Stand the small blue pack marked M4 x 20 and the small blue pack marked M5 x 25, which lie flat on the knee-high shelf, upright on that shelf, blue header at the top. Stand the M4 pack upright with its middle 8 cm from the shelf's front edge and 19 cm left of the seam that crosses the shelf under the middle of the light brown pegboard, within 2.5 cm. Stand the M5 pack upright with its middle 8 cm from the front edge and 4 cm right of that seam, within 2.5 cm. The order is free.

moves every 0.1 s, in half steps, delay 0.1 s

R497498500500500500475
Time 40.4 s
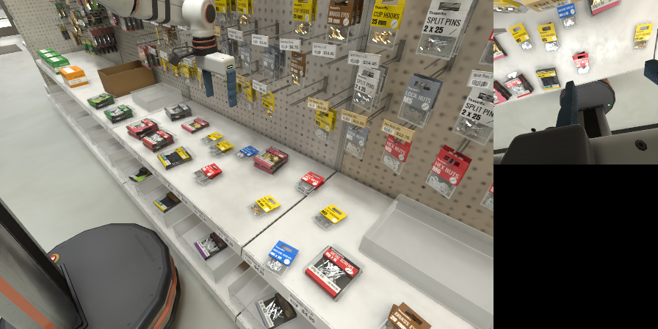C537 R470573443500600500568500427096e430493395

R504484499505500506500
R515462496513500517500
R522442493519498518500
R526428491523492507500
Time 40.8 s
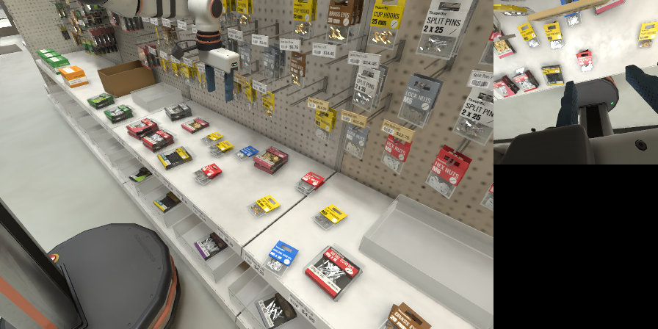C537 R473567442492599507567510427071e431495393

R524420489525490496500
R527418489524492489500
R528420491520494487500
R527424492519494488500
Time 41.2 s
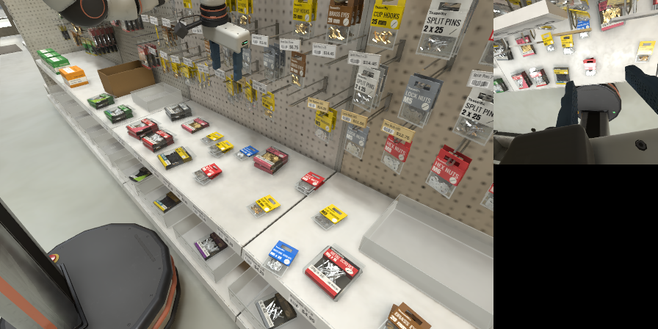C537 R479550440496597524572520434071e428503387

R518446494513496490500
R508478497
hold
hold
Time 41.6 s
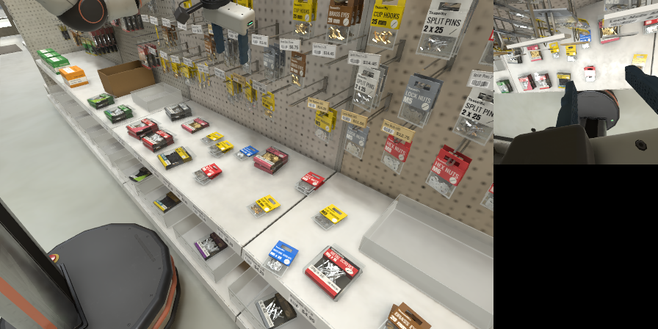C537 R483541439500595531575520437071e428504385

hold
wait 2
R496498501
hold
R497498500
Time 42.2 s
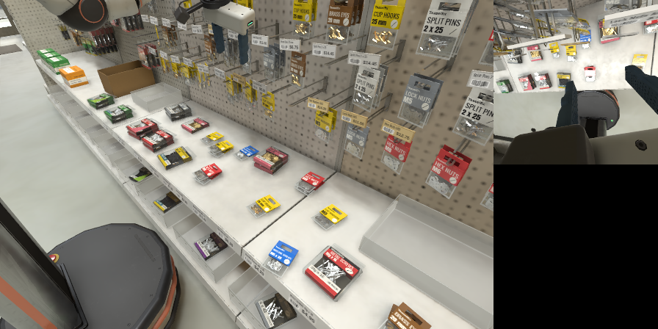C537 R483541439500595531575520437071e428504385

hold
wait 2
R498502501
R498510501e500512500
R497518500e500522500
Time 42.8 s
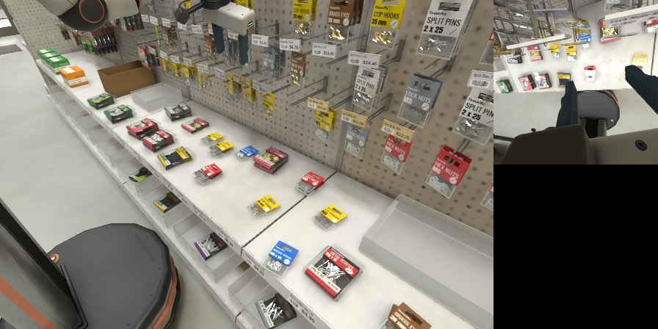C537 R483541439500595531575520437071e428504385

R497524500e499530498
R497530500e500534500
R497538500e500540500
R498544501e500544497
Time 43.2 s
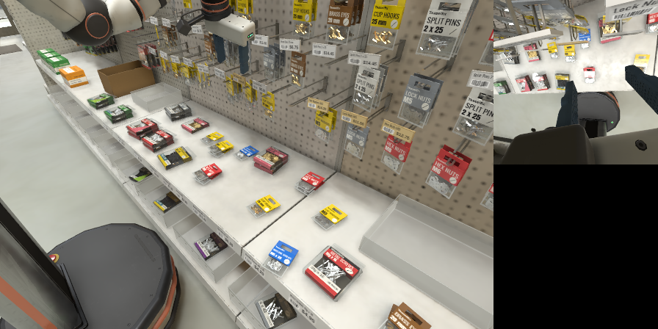C537 R482548439500595531575520437071e428510385

R498550501e500546497
R497552500e499546496
R497546500e499544498
R497542500e500542497
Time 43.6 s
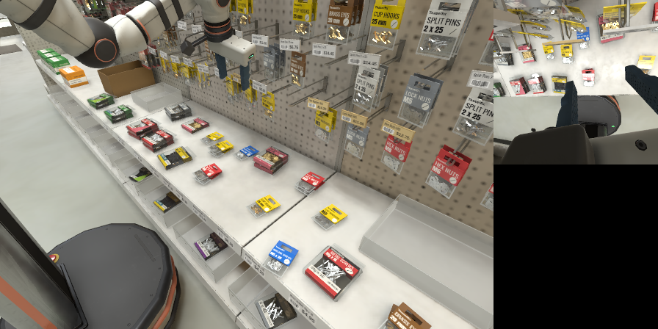C537 R482559439500595531575521437071e428520385

R497540500e500540497
R497536500e502540499
R498538501e502542499
R498540501e502542499
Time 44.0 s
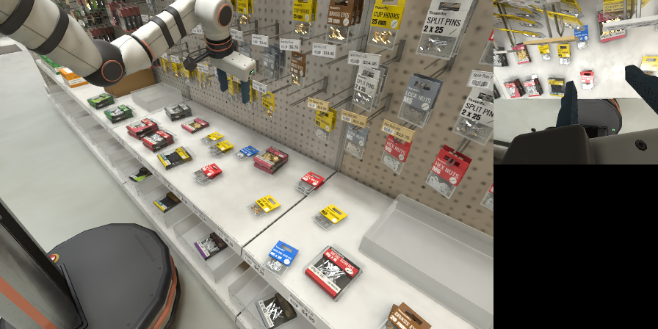C537 R482568439500595531575520437071e428529385

R497542500e500542497
R497540500e500542497
R498538501e502542499
R498538501e502542499
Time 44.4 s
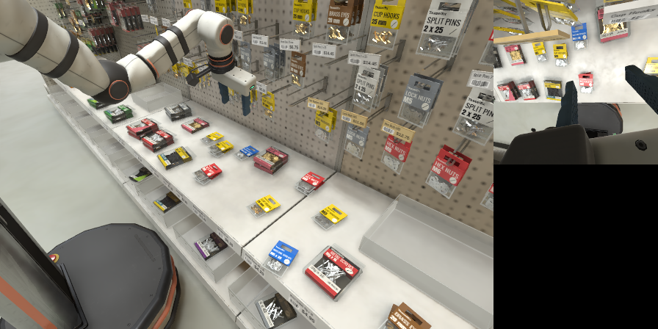C537 R482578439500595531575520437071e428539385

R499542498e500542497
R499540498e500542497
R497538500e500542500
R498540501e500542500
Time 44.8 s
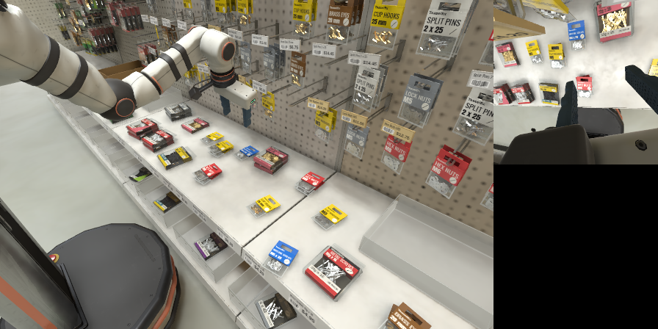C537 R483587439500595531575520437071e428548384

R498542501e502542499
R498542501e500542497
R497538500e499542498
R497538500e499542498
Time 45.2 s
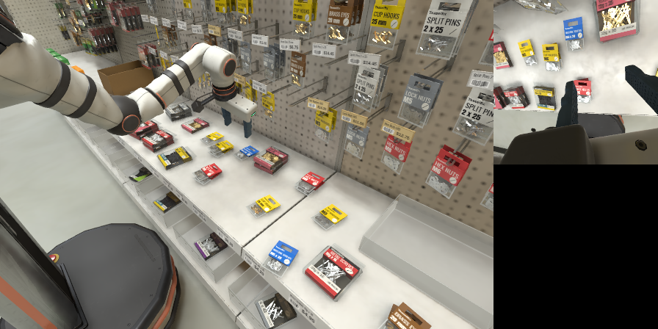C537 R482596439500595531575520437071e428557385

R500540500e502542499
R500544500e502544499
R497544500e499544498
R497538500e499542498
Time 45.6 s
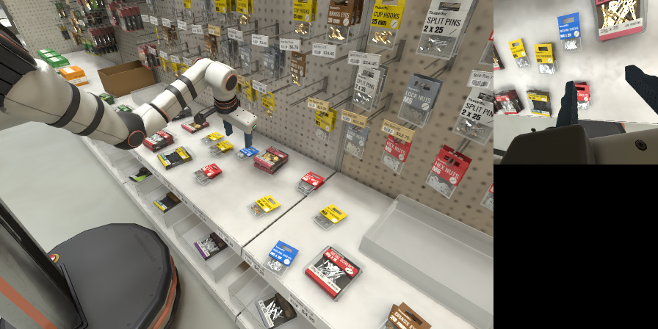C537 R483606439500595531575520437071e428567385

R498538501e502542499
R498540501e502544499
R499544498e500544497
R499540498e500542497
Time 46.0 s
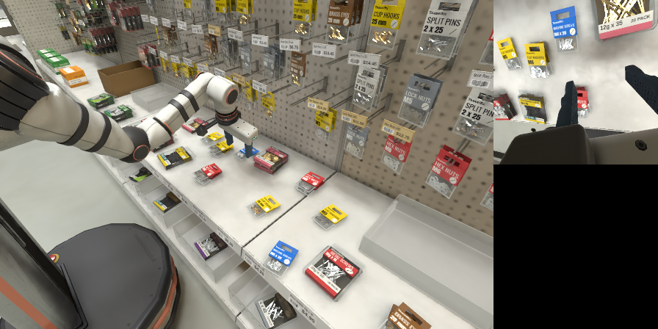C537 R482615439500595531575520437071e428576385

R498536501e500540500
R498530501e501540502
R497524500e501534502
R498516501e500522500
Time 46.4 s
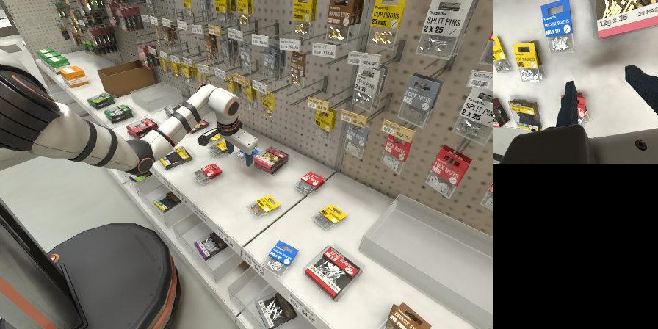C537 R482623439500595531575520437071e428585385

R500510500
hold
hold
hold
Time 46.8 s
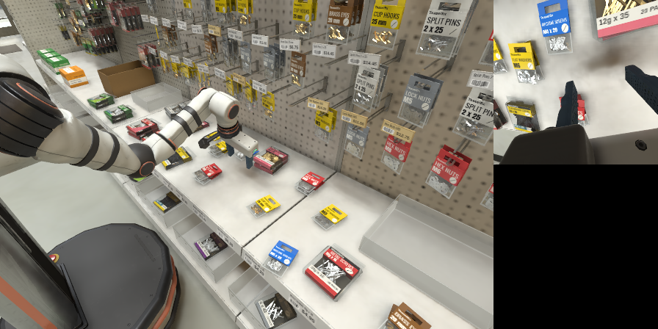C537 R482625439500595531575520437071e428588385

R483504528504488505500
R471512558506478508500
R478520570
R493524573504500502500
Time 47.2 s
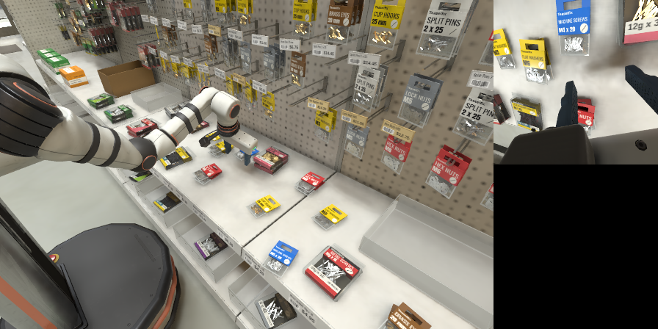C537 R479627447493594533580525445071e429586387

R505526569502510493500
R514526557501514484500
R517522545498514481500
R520520533498512481500
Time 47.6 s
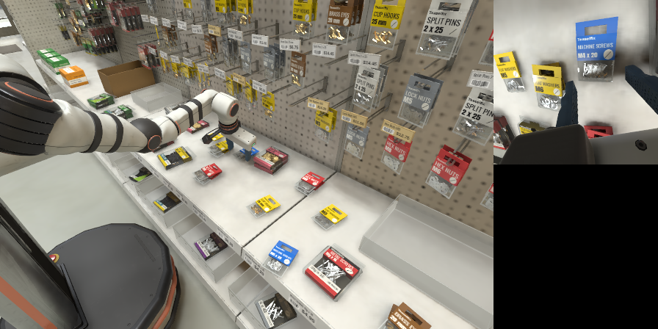C537 R481633461501594533578520440071e432576395

R515516523499508483500
R512512516501504484500
R509510511499502486500
R506506508499502488495
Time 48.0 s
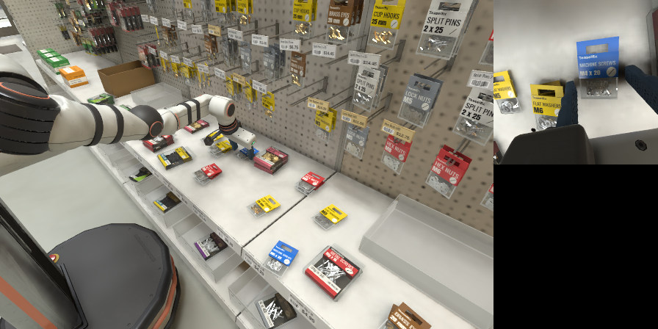C537 R485636465513594532577511437071e434570399

R505502504
R503502500502500499475
R503500498
hold
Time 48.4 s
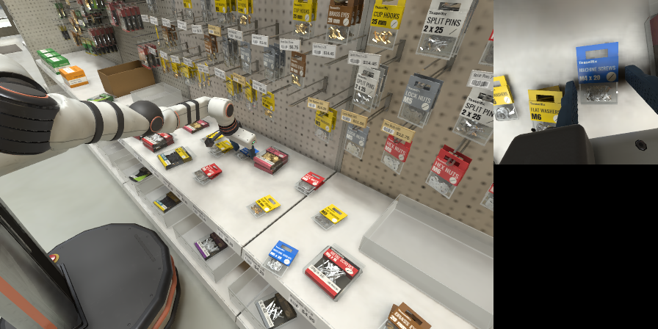C537 R486637466517593532577508436071e434567400

hold
hold
hold
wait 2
R501494494501500502500
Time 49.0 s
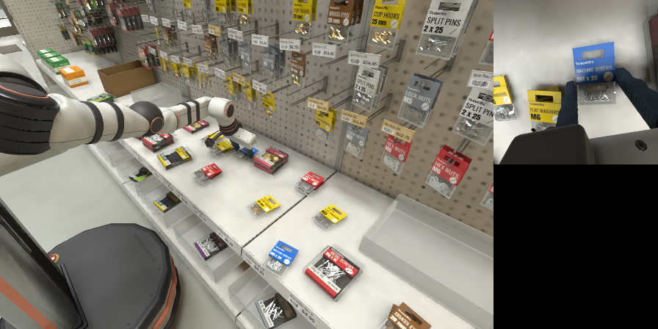C537 R486637466517593532577508436058e434567399

R500488490502500506500
R499482486504498509500
R497476480507496510500
R494468472509494511500
